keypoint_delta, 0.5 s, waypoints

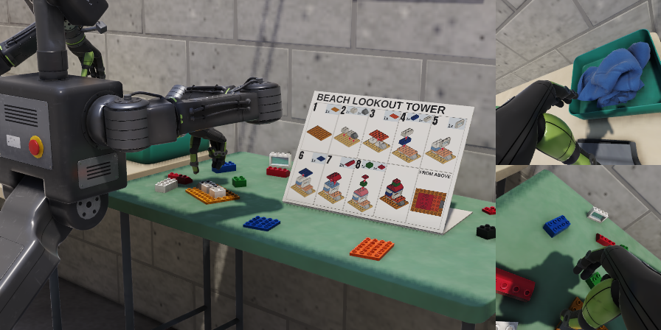R -114 509 1941, -1 100 2, 71 0 70, 55, tips 15 11 124, 23 82 125, 6 81 125, -10 40 66, -21 39 60. L -465 315 2198, 0 100 0, -29 0 -96, 96, tips 15 12 123, 21 -106 124, 4 -106 125, -13 -107 122, -28 -104 102. Base. Camera 564, 0 25 97, 100 1 0

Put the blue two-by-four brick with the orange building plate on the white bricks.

R511499537527500495473500506t501508500i500495500m500495500r500500499l500500499 L500500500 B500500500
